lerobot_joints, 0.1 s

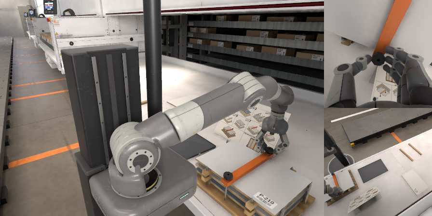R joints -74 69 31 49 -54 81 -121, 106 741 724, 0 0 -100, -96 -29 0, 37, tips 0 -30 176, 30 27 178, 0 30 178, -30 27 178. Torso joints 623. Base. Camera 503 -238 1342, -73 55 -39, 61 79 -1
{"j1.pos": -73.8, "j2.pos": 68.9, "j3.pos": 31.2, "j4.pos": 49.5, "j5.pos": -54.3, "j6.pos": 80.5, "j7.pos": -120.9, "grip.pos": 24, "thumb_x.pos": 0.0, "thumb_y.pos": -30.0, "thumb_z.pos": 175.6, "index_x.pos": 30.3, "index_y.pos": 27.1, "index_z.pos": 178.0, "middle_x.pos": 0.0, "middle_y.pos": 29.8, "middle_z.pos": 178.5, "ring_x.pos": -30.3, "ring_y.pos": 27.1, "ring_z.pos": 178.0, "t1.pos": 623.0, "forward.pos": 0.0, "left.pos": 0.0, "turn_left.pos": 0.0}

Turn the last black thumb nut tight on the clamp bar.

{"j1.pos": -74.9, "j2.pos": 68.2, "j3.pos": 28.2, "j4.pos": 49.7, "j5.pos": -50.9, "j6.pos": 79.6, "j7.pos": -97.2, "grip.pos": 11, "thumb_x.pos": 0.0, "thumb_y.pos": -15.2, "thumb_z.pos": 170.5, "index_x.pos": 30.3, "index_y.pos": 21.4, "index_z.pos": 176.0, "middle_x.pos": 0.0, "middle_y.pos": 22.0, "middle_z.pos": 175.6, "ring_x.pos": -30.3, "ring_y.pos": 21.4, "ring_z.pos": 175.9, "t1.pos": 623.0, "forward.pos": 0.1, "left.pos": 0.0, "turn_left.pos": 0.0}
